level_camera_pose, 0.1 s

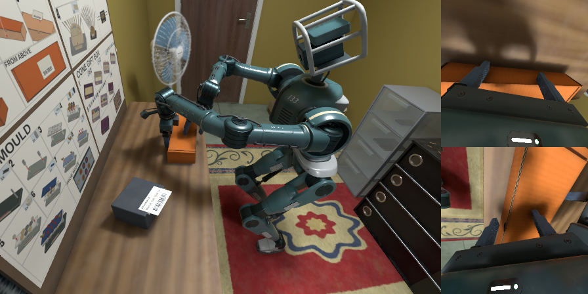R -55 569 770, -27 96 -3, -81 -25 -53, 70. L -161 589 757, -3 98 21, -5 -21 98, 100. Base. Camera 634, 7 64 77, 99 -11 0
R486642443473596497419475447070 L460647439497598521495479598100 B500500500

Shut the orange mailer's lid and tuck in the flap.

R487644442478598497418480447070
